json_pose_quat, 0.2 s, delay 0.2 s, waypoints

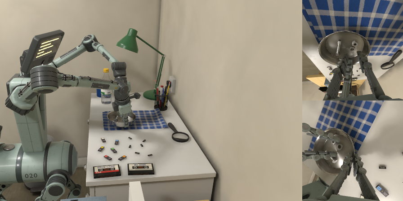R 543 -188 41, 15 40 -91, 24 -90 -36, 4. L 548 -119 63, 12 -41 -90, 97 26 1, 31. Camera 417 -1418 641, 18 91 -36, 98 -18 5
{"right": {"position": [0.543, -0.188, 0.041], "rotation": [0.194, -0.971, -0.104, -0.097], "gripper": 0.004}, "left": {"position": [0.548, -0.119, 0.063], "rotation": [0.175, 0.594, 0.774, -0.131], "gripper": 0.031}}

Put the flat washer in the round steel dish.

{"right": {"position": [0.542, -0.189, 0.050], "rotation": [0.194, -0.970, -0.103, -0.100], "gripper": 0.000}, "left": {"position": [0.504, -0.085, 0.118], "rotation": [0.176, 0.593, 0.775, -0.130], "gripper": 0.070}}
